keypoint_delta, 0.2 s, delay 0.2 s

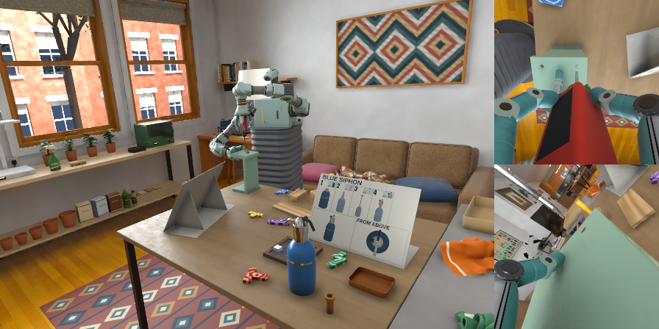R -32 473 1980, 80 10 -60, -16 99 -6, 8, tips 0 -22 146, 1 5 144, -8 4 142. L -37 296 1937, 2 100 -2, -13 -1 -99, 38, tips 0 24 144, 20 -19 145, -29 -5 145. Base. Camera 705, -2 26 97, 100 7 0

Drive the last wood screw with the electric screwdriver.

R499501500507476502490546501t499540475i464474446m536480459 L529487539503501513500501484t500463474i458532459m550518458 B500500500
